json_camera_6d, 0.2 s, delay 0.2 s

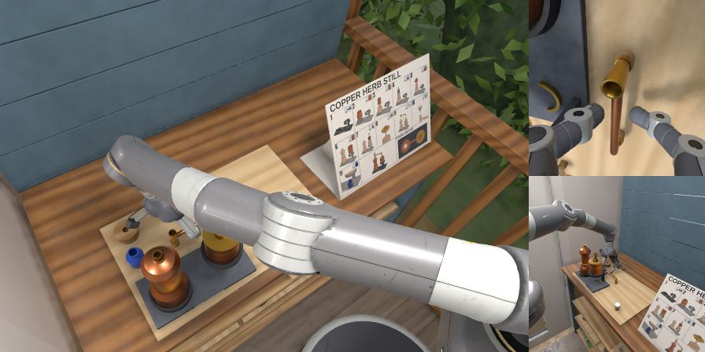R -192 125 973, 27 56 78, -58 -55 60, 28, tips 0 -27 176, 30 122 159, 0 24 178, -30 122 159. Base. Camera 940, 7 -58 -81
{"arm": {"position": [-0.192, 0.125, 0.973], "rotation": [-0.768, 0.615, -0.176, -0.581, -0.555, 0.596], "gripper": 0.028, "thumb": [0.000, -0.027, 0.176], "index": [0.030, 0.122, 0.159], "middle": [0.000, 0.024, 0.178], "ring": [-0.030, 0.122, 0.159]}, "base": [0.000, 0.000, 0.000]}

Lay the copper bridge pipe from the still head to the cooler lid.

{"arm": {"position": [-0.192, 0.125, 0.972], "rotation": [-0.769, 0.614, -0.178, -0.581, -0.555, 0.595], "gripper": 0.019, "thumb": [0.000, -0.023, 0.176], "index": [0.030, 0.124, 0.157], "middle": [0.000, 0.019, 0.178], "ring": [-0.030, 0.125, 0.157]}, "base": [0.000, 0.000, 0.000]}
